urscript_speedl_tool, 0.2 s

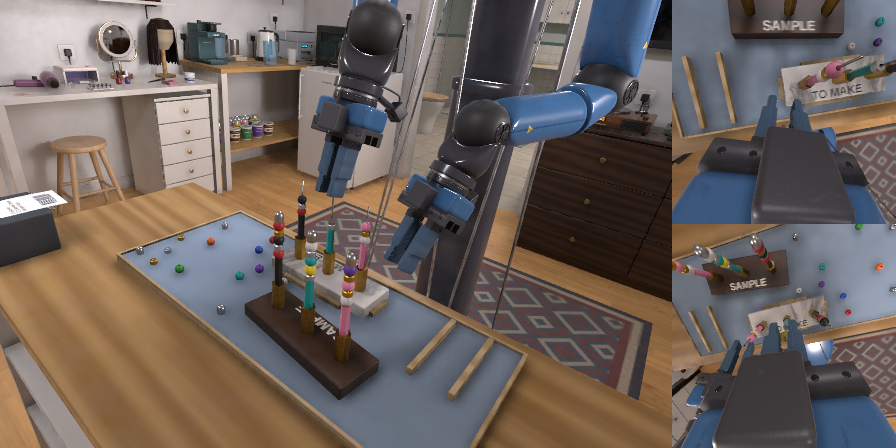R 8 221 562, -20 96 -21, -73 0 69, 14. L 121 314 522, -43 86 -26, -52 0 85, 22. Base. Camera 404, 3 45 89, 100 -7 0

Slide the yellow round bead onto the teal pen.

speedl(in_tool([-0.014, -0.001, 0.047, 0.00, 0.00, 0.00]), a=5) # right
rq_move(225) # right
speedl(in_tool([0.000, 0.000, 0.000, 0.00, 0.00, 0.00]), a=5) # left
rq_move(195) # left
set_base([0.000, 0.000, 0.00])
